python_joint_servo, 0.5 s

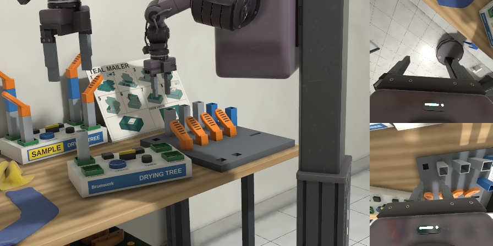R joints 103 57 -126 71 -68 15 -46, 520 -466 196, 0 0 -100, -50 -87 0, 43. L joints 14 135 -5 126 -70 42 126, 335 387 433, 0 0 -100, 0 -100 0, 110. Torso joints 828. Base. Camera -279 1340 616, 36 -90 -26, -93 -36 -4
right.servo_j([1.794, 1.001, -2.196, 1.236, -1.190, 0.258, -0.803])
right.gripper.move(0.043)
left.servo_j([0.249, 2.364, -0.093, 2.198, -1.213, 0.730, 2.195])
left.gripper.move(0.110)
torso.move(0.828)
base.move(0.000, 0.000, 0.000)

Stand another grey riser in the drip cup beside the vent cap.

right.servo_j([1.636, 1.024, -2.129, 1.094, -1.129, 0.252, -0.957])
left.servo_j([0.251, 2.367, -0.091, 2.196, -1.216, 0.735, 2.193])
torso.move(0.826)
